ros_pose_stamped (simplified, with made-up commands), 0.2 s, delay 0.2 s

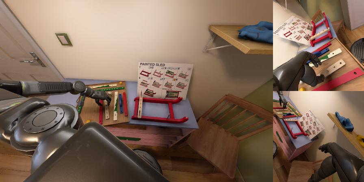R 469 -399 411, 0 0 -100, 57 82 0, 96, tips 15 -12 123, 21 106 124, 4 106 125, -13 107 122, -28 104 102. L 229 454 75, 0 0 -100, -77 63 0, 32, tips 15 -23 125, 24 -70 126, 6 -71 125, -10 -40 66, -22 -40 59. Base. Head 34 49. Camera 56 45 653, 54 37 -75, 57 -82 0
right_pose: {position: {x: 0.4693, y: -0.3989, z: 0.4107}, orientation: {x: 0.301, y: 0.954, z: 0.001, w: 0.001}}
right_gripper: {position: 0.0960}
right_thumb: {thumb_x: 0.0150, thumb_y: -0.0120, thumb_z: 0.1231}
right_index: {index_x: 0.0211, index_y: 0.1057, index_z: 0.1242}
right_middle: {middle_x: 0.0040, middle_y: 0.1063, middle_z: 0.1253}
right_ring: {ring_x: -0.0125, ring_y: 0.1067, ring_z: 0.1216}
right_little: {little_x: -0.0281, little_y: 0.1044, little_z: 0.1022}
left_pose: {position: {x: 0.2292, y: 0.4536, z: 0.0751}, orientation: {x: 0.428, y: -0.904, z: 0.001, w: 0.001}}
left_gripper: {position: 0.0323}
left_thumb: {thumb_x: 0.0149, thumb_y: -0.0230, thumb_z: 0.1245}
left_index: {index_x: 0.0238, index_y: -0.0701, index_z: 0.1258}
left_middle: {middle_x: 0.0061, middle_y: -0.0706, middle_z: 0.1255}
left_ring: {ring_x: -0.0101, ring_y: -0.0401, ring_z: 0.0662}
left_little: {little_x: -0.0217, little_y: -0.0396, little_z: 0.0591}
base: {forward: 0.0000, left: 0.0000, turn_left: 0.000}
head: {pan: 0.601, tilt: 0.849}

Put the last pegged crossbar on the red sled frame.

right_pose: {position: {x: 0.4701, y: -0.3990, z: 0.4103}, orientation: {x: 0.301, y: 0.954, z: 0.001, w: 0.001}}
left_pose: {position: {x: 0.2289, y: 0.4551, z: 0.0652}, orientation: {x: 0.430, y: -0.903, z: -0.001, w: 0.000}}
left_thumb: {thumb_x: 0.0149, thumb_y: -0.0223, thumb_z: 0.1245}
left_middle: {middle_x: 0.0060, middle_y: -0.0706, middle_z: 0.1254}
left_ring: {ring_x: -0.0104, ring_y: -0.0402, ring_z: 0.0658}
left_little: {little_x: -0.0215, little_y: -0.0395, little_z: 0.0591}
base: {forward: 0.0001, left: 0.0000, turn_left: 0.000}
head: {pan: 0.599, tilt: 0.849}
